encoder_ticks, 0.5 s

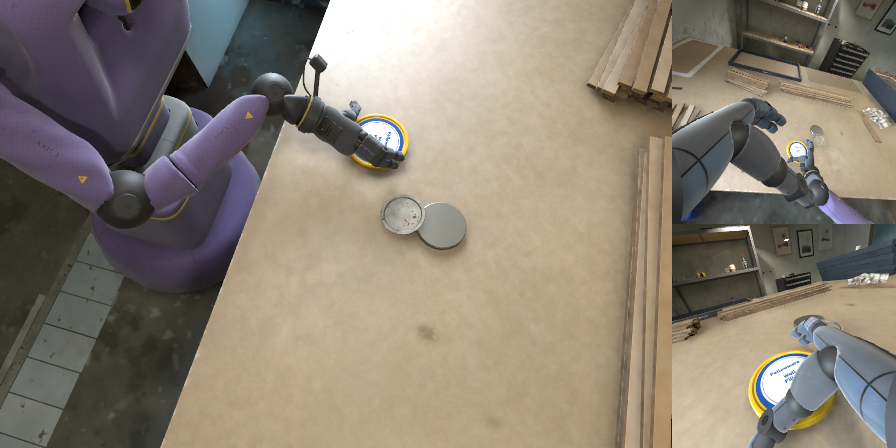R joints 52 13 -62 87 -14 -66 129, 648 -30 20, 60 53 -60, 71 -70 9, 83, tips 17 -31 90, 26 113 92, 7 113 92. L joints 95 41 -39 120 80 -95 111, 467 127 390, 8 -78 -63, -93 -28 24, 83, tips 17 11 104, 26 -92 107, 7 -92 107. Torso joints 297. Camera 710 -524 776, -11 37 -92, 96 27 0
2639,2194,1341,3036,1890,1292,3518,83,17,-31,90,26,113,92,7,113,92,3129,2516,1605,3409,2956,966,3316,83,17,11,104,26,-92,107,7,-92,107,297

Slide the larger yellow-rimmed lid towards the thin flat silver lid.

2629,2196,1344,3021,1885,1310,3522,83,17,-31,90,26,113,92,7,113,92,3129,2516,1605,3409,2956,966,3316,83,17,11,104,26,-92,107,7,-92,107,297
